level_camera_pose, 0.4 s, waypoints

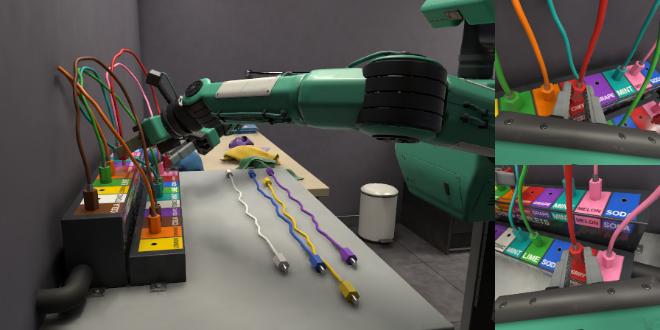R -191 236 1046, -69 48 -54, -62 0 79, 19. L -249 174 855, -84 48 28, 31 0 95, 19. Base. Camera 335, 0 23 97, 100 0 0
R452559511431548446438500579019 L438544464416548528531500595019 B500500500

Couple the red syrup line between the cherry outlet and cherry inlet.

R448560509430547446439499579000 L431544466416547527531500595000
